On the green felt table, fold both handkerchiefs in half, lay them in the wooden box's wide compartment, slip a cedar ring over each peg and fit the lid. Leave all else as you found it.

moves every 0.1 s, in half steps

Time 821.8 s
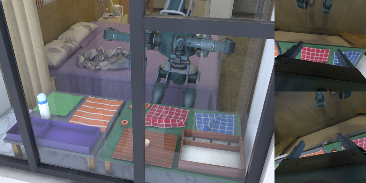C530 R500725707500600501592500460110e450679762 L568715671500600500592500461110e642671668

hold
B504499503
B513497512
B525495523
B538493534
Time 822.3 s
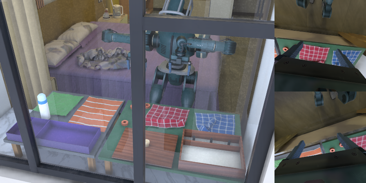C530 R499725697500600500593500464110e447679753 L569715664500600500594500465110e643671666

B548491543
B556489551
B560489556
B561489557
B561489556
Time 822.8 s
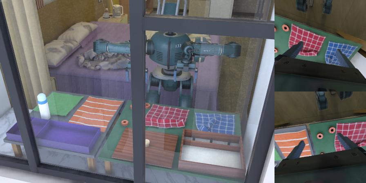C530 R500725655500600501599500483110e438679702 L575715637500600500599500485110e646671654

B557490552
B552491547
B542492539
B531494529
B519496518
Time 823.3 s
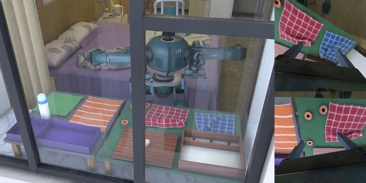C530 R506725624500600501600500498110e438679658 L583716617500600501600500499110e652671644

hold
hold
B500500500
R500504500 L500506500
R499518497e500518500 L499518497e500518500
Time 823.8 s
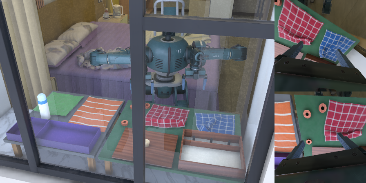C530 R506726623500600500600500499110e438679654 L583716617500600501600500500110e652671643

R500534500e500536500 L500532500e500534500
R500546500e500544500 L500546500e500544500
R500552500e500546500 L501554498e503548499
R500550500e500546500 L502552501e503548499
R500544500e500542500 L500542500e500542500
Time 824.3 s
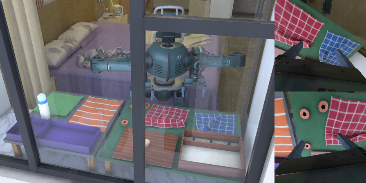C530 R506739623500600501600500499110e438691654 L583729617500600501600500500110e652682643

R500538500e500540500 L500536500e500538500
R500536500e500538500 L500536500e500538500
R500534500e500536500 L500534500e500538500
R500524500e502530501 L500524500e499532502
hold
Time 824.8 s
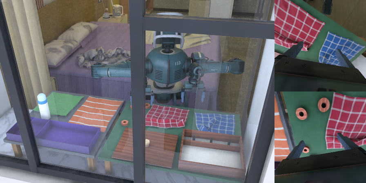C530 R506747623500600501600500499110e438701654 L583737617500600501600500500110e652692643

hold
hold
hold
hold
R502502501501506498500 L498504499501506498500
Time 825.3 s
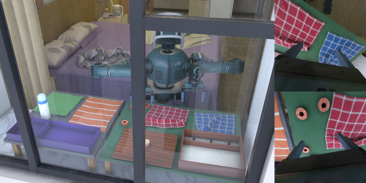C530 R506747623500600501600500498110e438701654 L583737617500600501600500500110e652693643

R504504500502514496492 L496506498502514496492
R507508499506528494500 L495512497505526496500
R511510501507540492485 L493516496506538494484
R513512500506548489500 L491520495505548491500
R513512500507552488492 L489522494506552489493
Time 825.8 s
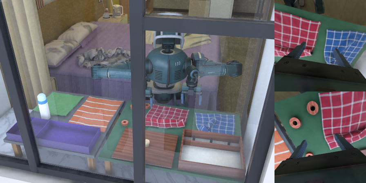C530 R509749624508600504594494465090e438702654 L581741616507600504594495467090e648695640

R514514499509554487500 L490522492508554489500
R515514497509554487493 L490522492508554489492e468504483
R514512499508556486500 L490522492506554489500e469500485
R514512499507556488492 L490522492506554489492e471486491
R514512499508554489500 L490522492508554490500e471488491
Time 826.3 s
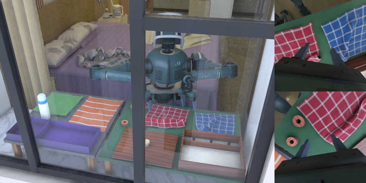C530 R513753623522598504563489423071e435705657 L579747613519598504565490425071e640695636

R515514497509554487492 L489522492508554490493e470498488
R515514497508556486500 L489522492508554490500
R515512497507556488493 L490522490506554489492e471498491
R513512498508554489500e491502513 L490522490506554489500e473498492
R514512496509554487492e491500513 L490520490506554489492e473500492
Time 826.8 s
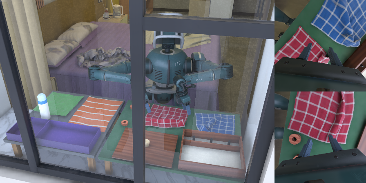C530 R517756623533594497515492401052e433707660 L576753611529596498519492402051e632695633

R514512496507554488500 L489522492508554489500
R514512496507554488494 L489522492508554489494
R511510497508550489500 L490520490505550491500
R509510496508546490500 L491516491504544493500
R506508497504534493500 L494512494506530494500
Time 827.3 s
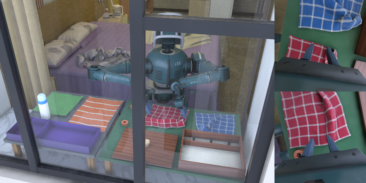C530 R520759622539591486469499405042e431708662 L573758608535593489474499404042e627697631

R504504497503520495500 L495508497502518496500
R503502499 L496504498501508498500
R500500500500502500497 L500500500500502500497
R500500500 L500500500500500500500
hold
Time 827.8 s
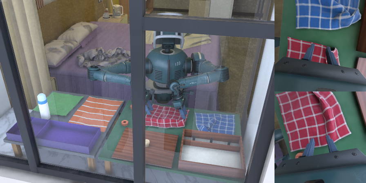C530 R520759621539591485463500407039e431709662 L573759608536593488468500405039e626698630

L500500500
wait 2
R499508506 L499510502
R498516512 L497520501
R498526517 L494528494
R499530515 L492530489
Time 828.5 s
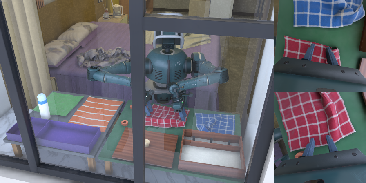C530 R520763624539591485463500407039e430710663 L572763607536593488469500405039e625700630

R499528511 L494526490
R500520504 L496518491
R499512502 L498512495
hold
hold
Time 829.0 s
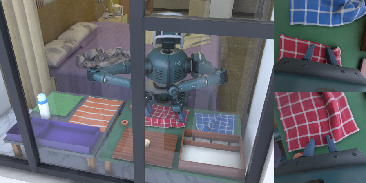C530 R520765625540590484463500407039e429712664 L571765606536593488469500405038e623701629

R500510500503500499500 L499510497499500502500
R500508500504500500490 L499508497497500501490
R501506503504500500490 L501506498499500502490
R503506504502498501490 L501506498499500502490
R502506505502498501490 L502506501499500502490
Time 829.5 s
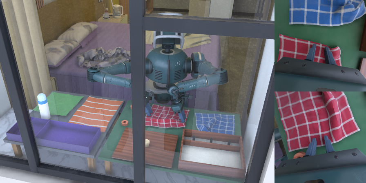C530 R520766625540590485464501407023e429712664 L571765606535593486468498405025e624701629

R502506505502500501490 L502506501500500500490
R501506503502500501490 L502506501500500500490
R501506503502500501491 L502506501500500500490
R501506503502500501495 L501506503502500501495
R500506504 L503506504
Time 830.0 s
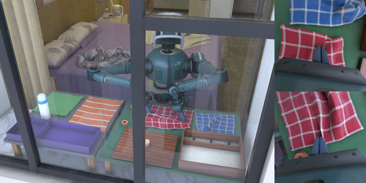C530 R520766626540591486463501407002e429712664 L572765607535593486468498405002e624701629

R502506505
L502506505
hold
hold
L503506504
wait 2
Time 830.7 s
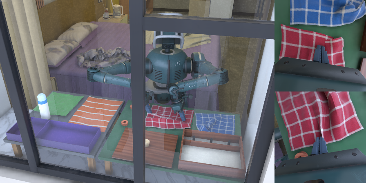C530 R520766626540590485463501407002e429712664 L572765607535593486468498405002e625701629

R502496505 L503496504
R502480508e501486503 L503480506e503482504
R502452508500498500500e500476504 L503450511500498500495e504466509
R501430510500496500500e501472507 L502426517e505444516
R500412513500492500500e501468507 L504412525501496498500e500426525
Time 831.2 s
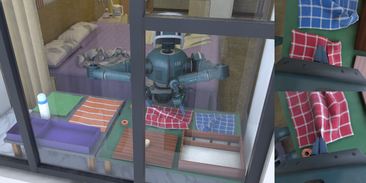C530 R521754628540591487465502406002e429707665 L572753610535593487469498405000e626694631

R500406516500488500500e503466506 L505408532504494497500e498416533
R500410516500486500500 L506412535504492497500e498422538
R500422516500488500500 L505424532503494499500e499430540
R500444512500492500500 L504444523503496499500e498446533
R501466507500494500500 L501466514501496498500e497466521
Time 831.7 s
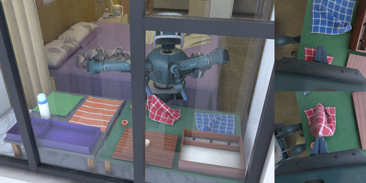C530 R521734632541591490475501403002e430700666 L573733618536593491474500403000e625675641

R502486501 L502486505e497484510
R500496500
hold
hold
hold
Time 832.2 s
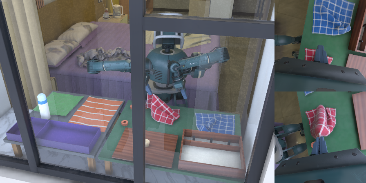C530 R521732632541591491475501403002e430699666 L574732618537593491475501403000e625673642

hold
hold
hold
hold
hold
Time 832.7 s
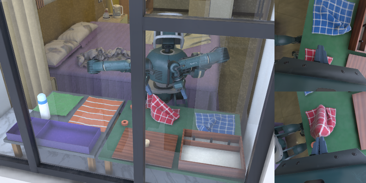C530 R521733632541591491475501403002e430699666 L574732618537593491475501403000e625673642

hold
hold
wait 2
L496506500501502503510
L492512498503504506515
L489520496505508512500
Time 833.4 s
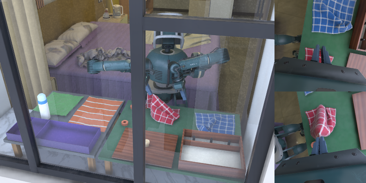C530 R521733632541591491475501403002e430699666 L572734618534594492473501404013e625674641

L483530493507510517522
L479538493507514520500
L476542494508516523521
L474542493509516525500
L474540493508514523517
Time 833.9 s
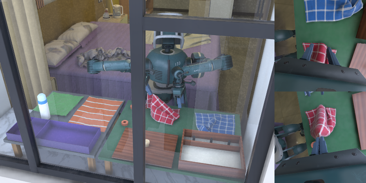C530 R521733632541591491475501403002e430699666 L566745616513599496460501408049e630682638

L476538494509514521500e516530491
L481534494507512520506
L487524495504508514500
L492514498502506508500
R500500500
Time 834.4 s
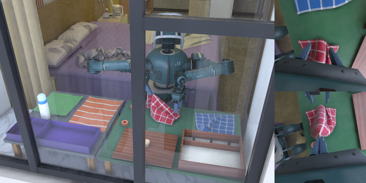C530 R521733632541591491475501403002e430699666 L562751615500600500452500412060e633689635

hold
hold
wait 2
L496510503500500500496
L490522506500500500488
L485540510
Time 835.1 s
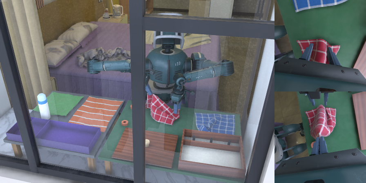C530 R521733632541591491475501403002e430699666 L561754616500600500452500412048e633690635

L483552511
L486552504
L489542494
L491526484e486510492
L488510475e487502495
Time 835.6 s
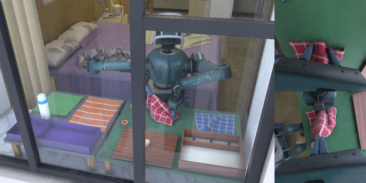C530 R521733632541591491475501403002e430699666 L558765614500600500452500412048e629696632

L487500477500500500497
L490500481
L495500488
hold
hold
L500500500
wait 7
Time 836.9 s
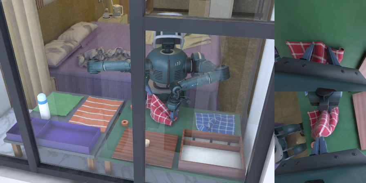C530 R521733632541591491475501403002e430699666 L556765611500600500452500412045e626696631

L497500494500500500513
L493500487500500500528
L490502485
L491502484
L494506490
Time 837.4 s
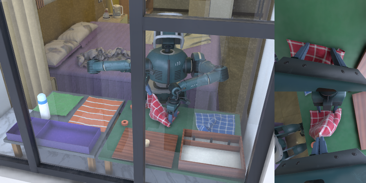C530 R521733632541591491475501403002e430699666 L554765608500600500452500412073e624697630

L497510496
hold
hold
hold
hold
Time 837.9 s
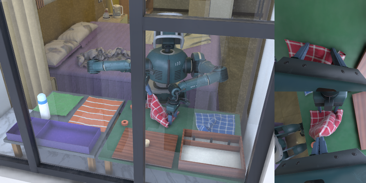C530 R521733632541591491475501403002e430699666 L554766607500600500452500412073e624698630

hold
hold
hold
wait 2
L499500497510500494500
L499494497522500489490
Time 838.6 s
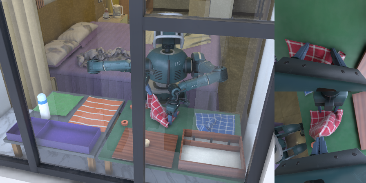C530 R521733632541591491475501403002e430699666 L554766607502600503452504412072e622698630

L497496496518500492490
L495500493510500494480
L495502493506500497500
L494502490504500497486
L493504487503500499500
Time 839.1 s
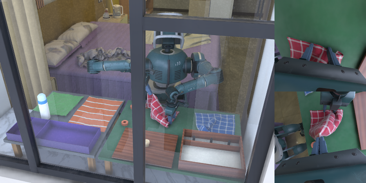C530 R521733632541591491475501403002e430699666 L553765605506599513453514413042e616700628

L494504490500500500500
L497510494485498507500
L499514497474498513500e539486508
L501512498480500512500e528486506
Le508494502
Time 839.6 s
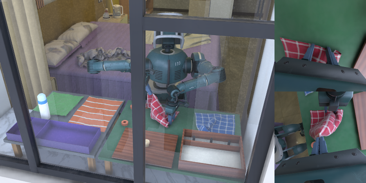C530 R521733632541591491475501403002e430699666 L552766604500600501452501412039e621698629

hold
hold
hold
hold
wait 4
L501506498501500498490
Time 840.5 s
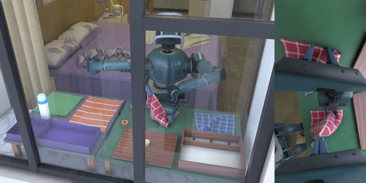C530 R521733632541591491475501403002e430699666 L552766604500600501452501412040e621698629

L501506498501500498490
L500506500500500500490
L503506504500500500490
L504506505500500500490
L503506504501500498490
